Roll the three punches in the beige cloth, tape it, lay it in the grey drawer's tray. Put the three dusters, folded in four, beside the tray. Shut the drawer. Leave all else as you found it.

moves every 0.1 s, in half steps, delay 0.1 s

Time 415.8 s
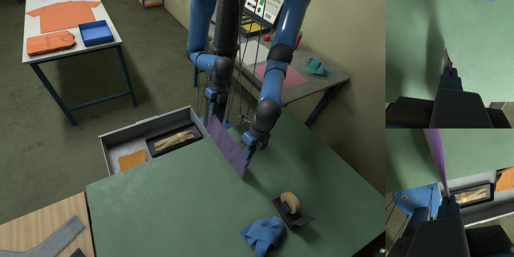C551 R527672413489598481411482458003e507642494 L557673354489598484411482458003e593613438

R533534518496504507500 L526532512496504507500
R536536520495502511500 L539536519494502509500
R539536519493502511500 L541536517493500511500
R537536519493500511500 L539538517493500513500
R537536519495500513500 L537536517493502515500
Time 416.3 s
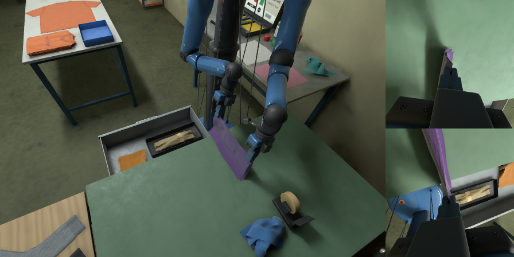C551 R536682418479595478411472463003e499641492 L564682357480596480411473462003e599621444

R535536518495502513500 L537536517493502515500
R537536517493502513500 L537536517493502515500
R537536519495502513500 L537536519493502513500
R537536519495502513500 L537536517493502513500
R535536518495502513500 L537536517493500515500
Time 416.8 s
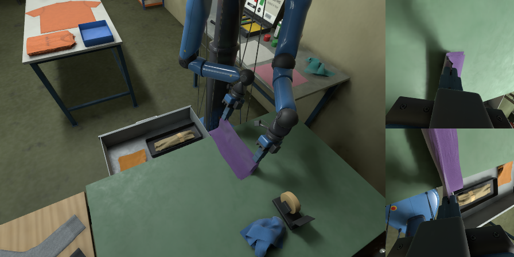C551 R546692422466590473415458466003e497643482 L574693362467591474415459466003e608630454

R535536518495502513500 L537538517495500515500
R535536518495502513500 L535538516493502513500
R537536519493502513500 L535536516493502513500
R537536519493502513500 L537536519493502513500
R537534519495502513500 L537532517493502513500
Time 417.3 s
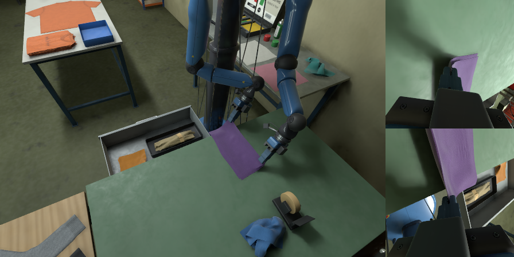C551 R556702427454583468421445471003e506645473 L584703366454584470421446470003e615635461

R529526515497502512500 L531526515495500511500
R522516511498502508500 L522516511496500509500
R511508507499500504500 L511508505
hold
hold
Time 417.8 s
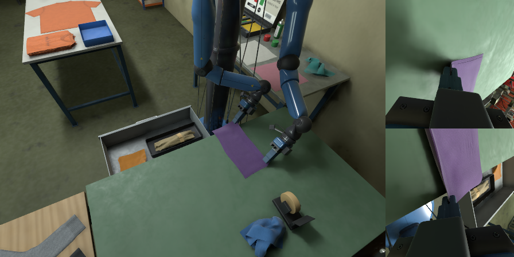C551 R562708430447578466426438474003e517646469 L591708369448579467426439473003e620637465

hold
hold
L500500500
hold
hold
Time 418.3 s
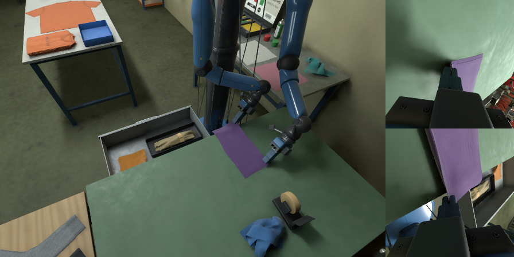C551 R562708430448578466426439473003e517646469 L590708369448579467426439473003e619637465

R500498502500500500511 L500500500500500500511
hold
R500500500
hold
hold
hold
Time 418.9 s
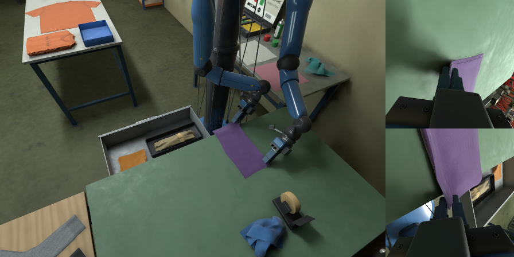C551 R562708430448578466426439473014e517646469 L590708369448579467426439473013e620637464

hold
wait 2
R503498503501500496500 L503500503501500496500
R509496504504500491500 L509496506504498491500
R515490505506498483500 L514490509507498485500
R519484506509496477500 L519482508509496479500
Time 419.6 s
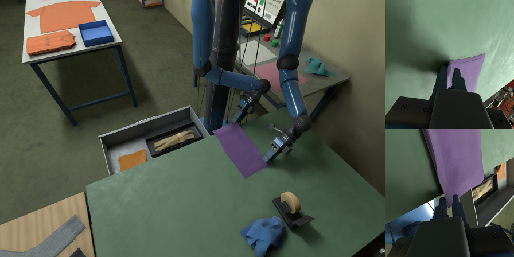C551 R563707430452581467423443472014e516646469 L592707370452582468423443471014e619637465

R512474503512492476500 L521472507512492476500
R499464496512488476500 L517462506512488476500
R492458490511484478500 L516458504511486478500
R490458490511482480500 L518458504511486478500
R497468487505482487500 L515468507507498479500
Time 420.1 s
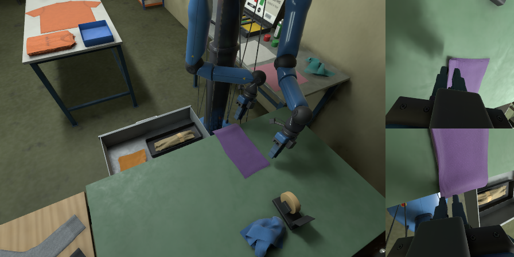C551 R564698430474593473416465458014e506645473 L597698372473593474417464458014e617638467

R504482482498482498508 L513484515500512482508
R509492479495480503500 L512494519496522483500
R509494477493478505516 L512494519494524482515
R509492479493480505500 L510494519494524482500
R509492479493480503515 L510494521496524483509
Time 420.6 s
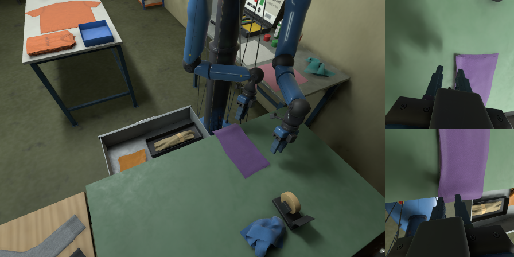C551 R566694424481592467425465444029e503645475 L600694376486596474407479471029e616639470

R507492479493480503500 L510494519496524483500
R507492479493480503508 L510494519494524482507
R509492479493480503500 L510494519494524482500
R509494479493480505500 L510494519496524483500
R509494479493480505500 L510494519496524483500
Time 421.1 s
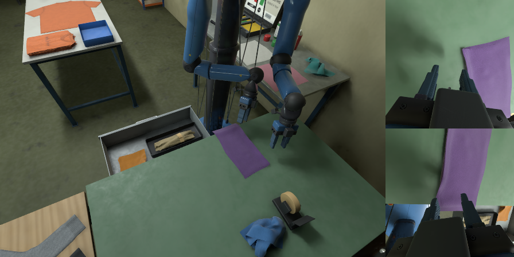C551 R568692419486590458438459433045e503645475 L603693381496596471400495494045e615642477

R509492479493478503500 L510494519494522482500
R508492481493478503500 L510492519494522482500
R508492481493480505500 L510492519496524481500
R509492479493480505500 L511494517496524481500
R509494479493480503500 L510494519494524482500
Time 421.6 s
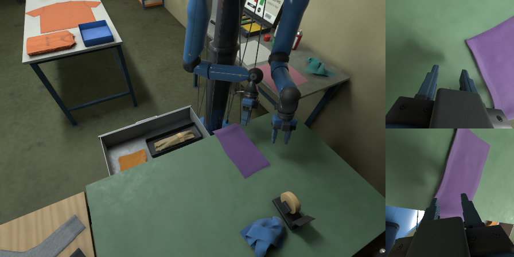C551 R570690413492586450454452425045e503644475 L606691386506594466402512517045e616643484

R508494481493480503500 L508492518493524484500
R508492481493480503500 L508494518496524483500
R509492479493480503500 L511494517496522483500
R509492479495480505500 L511492517494522482500
R508492481495480505500 L509492516494524482500
